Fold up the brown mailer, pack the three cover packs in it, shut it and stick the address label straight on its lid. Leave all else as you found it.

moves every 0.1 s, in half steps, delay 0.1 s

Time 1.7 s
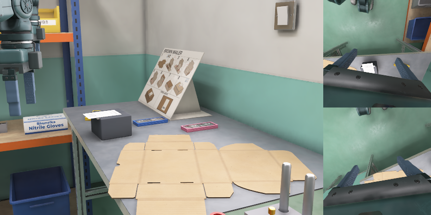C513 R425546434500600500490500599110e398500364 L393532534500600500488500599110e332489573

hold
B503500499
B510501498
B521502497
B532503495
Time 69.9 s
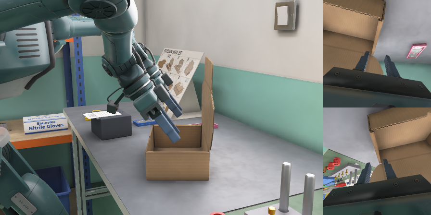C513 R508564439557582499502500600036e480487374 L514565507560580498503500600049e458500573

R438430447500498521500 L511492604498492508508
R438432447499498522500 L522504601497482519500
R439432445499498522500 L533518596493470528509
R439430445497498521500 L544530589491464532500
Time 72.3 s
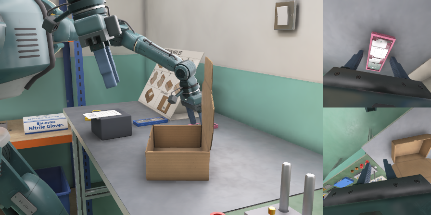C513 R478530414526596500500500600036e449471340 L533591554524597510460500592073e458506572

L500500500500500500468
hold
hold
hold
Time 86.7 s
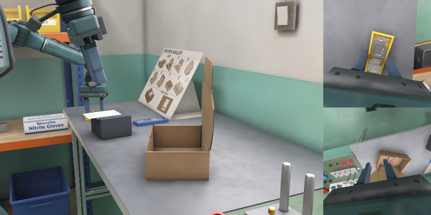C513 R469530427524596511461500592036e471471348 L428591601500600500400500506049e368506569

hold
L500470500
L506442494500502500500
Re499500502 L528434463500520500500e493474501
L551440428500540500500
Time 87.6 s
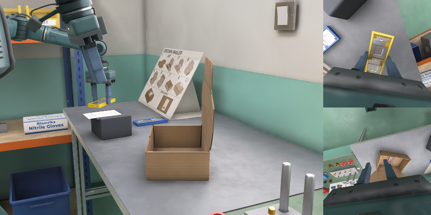C513 R469530427524596510461500592036e471471348 L441573583500600500408500539049e370500569

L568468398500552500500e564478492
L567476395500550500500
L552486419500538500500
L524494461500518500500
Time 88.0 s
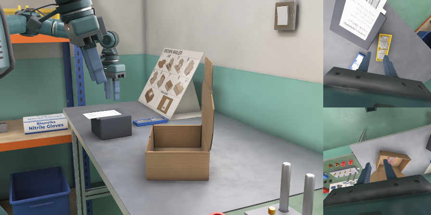C513 R469530427524596510461500592036e471472348 L455566561500600501429500571035e382496567

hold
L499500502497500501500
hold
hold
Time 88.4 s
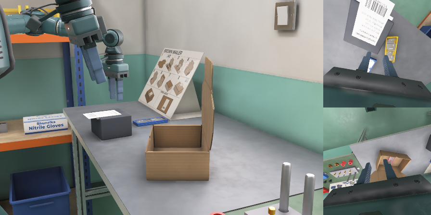C513 R469530427524596510461500592036e471471348 L458565556500600500436500576035e385496567

L485508524500490500511
L469518547500482500522
L463524558500478500500
L467528555500478500519
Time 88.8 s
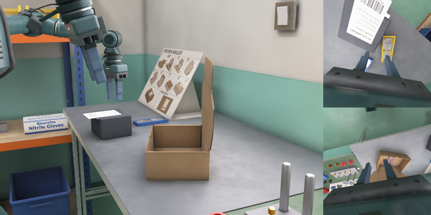C513 R469530427524596511461500592036e471472348 L455567561500600500431500572049e382497567

L477538545501478498500
L488546534501480498500
L496530520500486500500
L498510508
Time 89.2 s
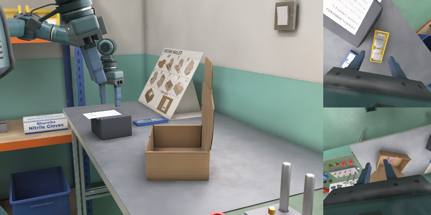C513 R469530427524596511461500592036e471472348 L450574571500600500420501560068e378500568

L500500500
hold
hold
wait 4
L499522497
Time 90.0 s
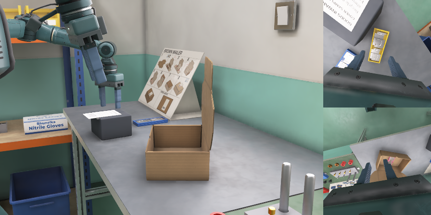C513 R469530427524596511461500592036e471471348 L450576572500600500419500558068e378501568

L499542497e509508500
L498552499e513510498
L500548500
L500550500
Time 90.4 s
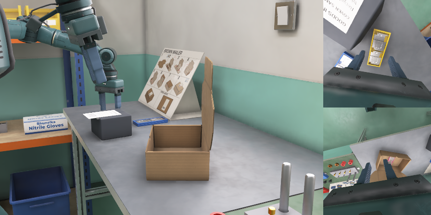C513 R469530427524596511461500592036e471471348 L450583572500600500419500558068e380502568

L500546500
L500528500
hold
hold
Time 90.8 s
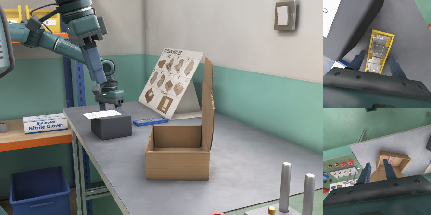C513 R469530427524596510461500592036e471471348 L449592572500600500419500558068e382506567

L500500500500500500468
hold
hold
hold
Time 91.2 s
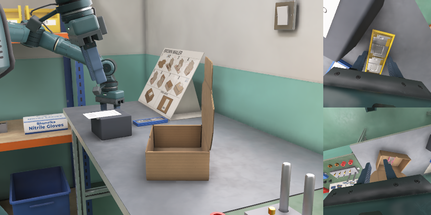C513 R469530427524596511461500592036e471471348 L449592572500600500419500558051e382506567

hold
hold
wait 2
L499484502
L498470503
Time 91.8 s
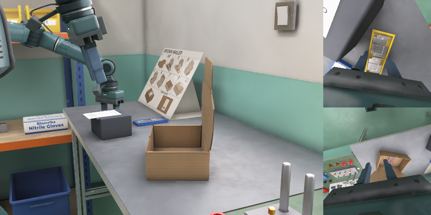C513 R469530427524596511461500592036e471471348 L449592572500600500419500558049e382506567

L499464506
L497460505
L496430507
L498400503500502500500e478462502
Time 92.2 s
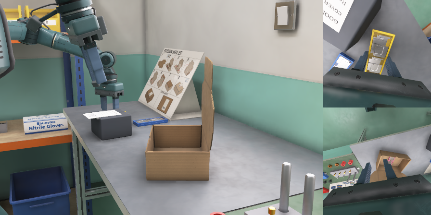C513 R469530427524596510461500592036e471471348 L449583573500600500419500558049e379504568

L507394474500514500500
L520406440502526501500
L532422417502532501500
L543440410499532502500
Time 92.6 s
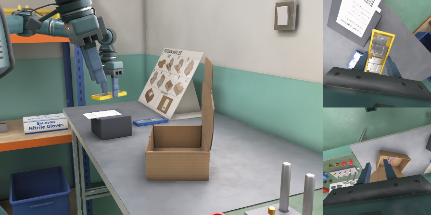C513 R469530427524596510461500592036e471471348 L451562565501600501427500568049e377496568

L555464405497532501500e566478484
L564486401498534499500e579480477
L568500398500534500500
L570506399500532500500
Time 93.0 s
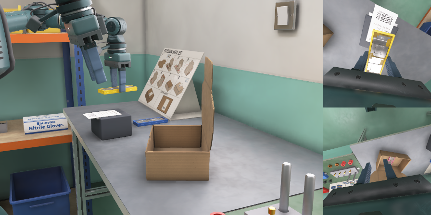C513 R469530427524596510461500592036e471472348 L463555544500600500446500584049e390492565

L569508401498526499500
L569508401498520499500
L569506401e587500443
L571506402500504500500e584500435
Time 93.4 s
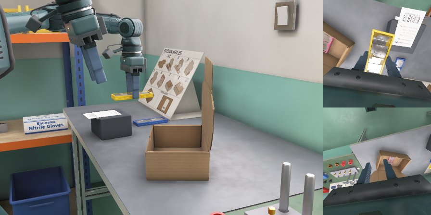C513 R469530427524596510461500592036e471471348 L478557523499600500462500592049e409492556

L571506402e582504427
L563508407e570506427
L539504442
L513500480
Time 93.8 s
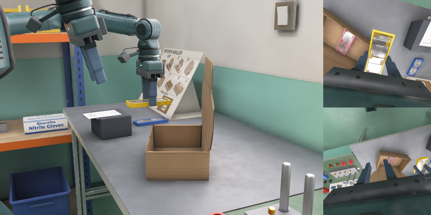C513 R469530427524596510461500592036e471472348 L492558503499600500462499593049e426493540

L502500501
hold
B500500499
B499503491
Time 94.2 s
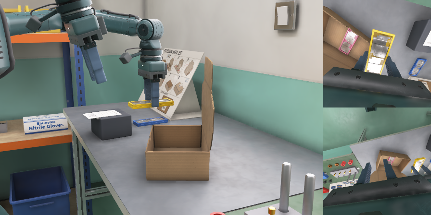C513 R469530427524596511461500592036e471471348 L492558503500600500462500593049e428493538

B499510477
B498517461
B497522447
B497526436
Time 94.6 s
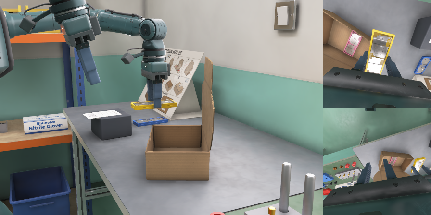C513 R466530424525596508469500595036e463472345 L495558497500600500470500595049e432493538

B497528431
B497528430
B497527433
B498524441
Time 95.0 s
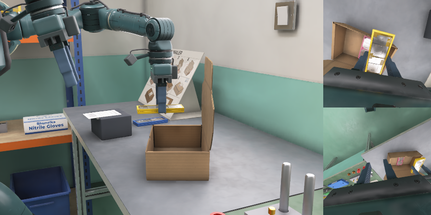C513 R456530417526596503489500599036e439472340 L500558483500600500490500599049e447493535

B498519453
L500500500498500499500 B499513467
B499507483
hold
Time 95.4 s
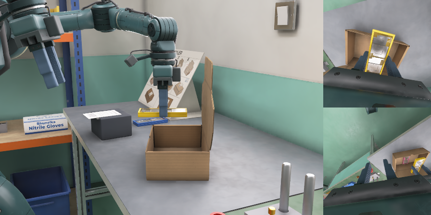C513 R450530413526596500502500600036e421472340 L502558473500600500503500600049e457493532

hold
L500500500
hold
hold
L530524500
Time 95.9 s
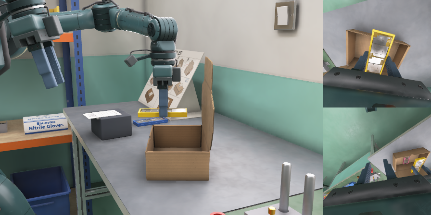C513 R450530413526596500502500600036e420471340 L502558473500600500503500600049e457493532

L554552502
L547574501
L528584499
L514590499
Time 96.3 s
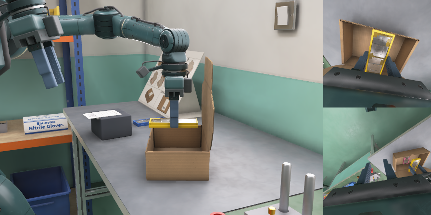C513 R450530413526596500502500600036e420471340 L510567473499600500503500600049e459500526

L507588499e504544477
L504568500
L504542500
L502518501
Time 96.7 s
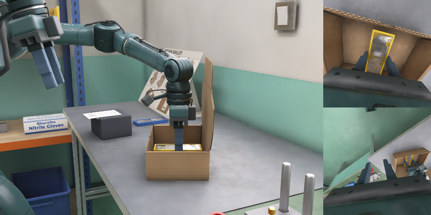C513 R450530413526596500502500600036e419472340 L512585473500600500503500600049e459509521

L500506500500500500519
hold
hold
hold
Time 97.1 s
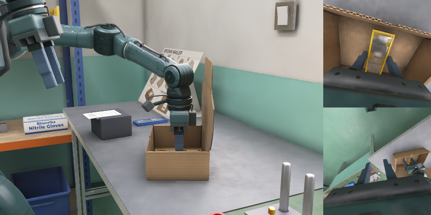C513 R450530413526596500502500600036e419472340 L512587473500600500503500600061e459511521

hold
hold
L496458500
L491416500
L490396501
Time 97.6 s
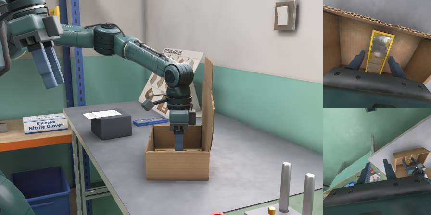C513 R450530413526597500502500600036e419472340 L512585473500600500503500600068e459509522

L488406509502498501500e495442525
L482440549502490501500e488454555
L475478594500480500503e477476590
L472500617499476502500e464488606
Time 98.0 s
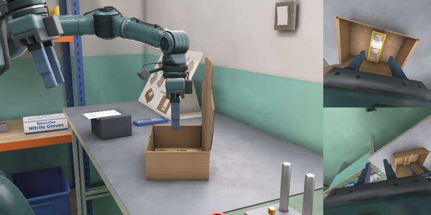C513 R450530413526596500502500600036e420471340 L509566477500600500500500600068e458498530

L472502620499476502503
L472502617500476500500
L473504618502476501500
L475510619502476501500
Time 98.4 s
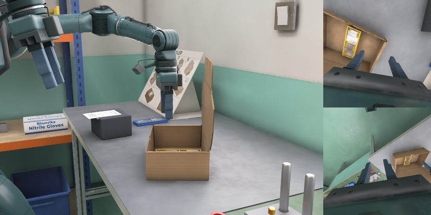C513 R450530413526596500502500600036e420471340 L503566502501600500482501598071e449496552

L477514620502476501503e446502568
L477516620500476500500e442498564
L478516618500476500500
L479518616500482500500
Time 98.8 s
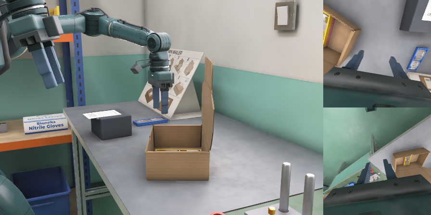C513 R450530413526596500502500600036e420472340 L498569527500600500465500594074e438497568

L478520618502492501500
L480518619502498501500
L478518618502500501504
L478518618e456506526
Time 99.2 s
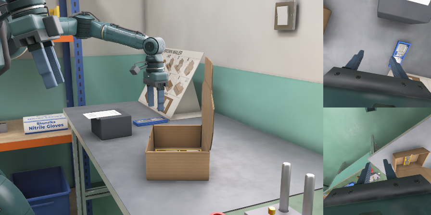C513 R450530413526596500502500600036e420472340 L493572552500600500457500590074e426500578

L480518610e464502519
L486510570
hold
hold
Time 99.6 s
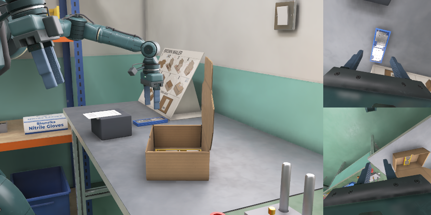C513 R450530413526596500502500600036e420472340 L489576574500600500457500590078e418501582

L501500498
hold
hold
L497520498500498500500
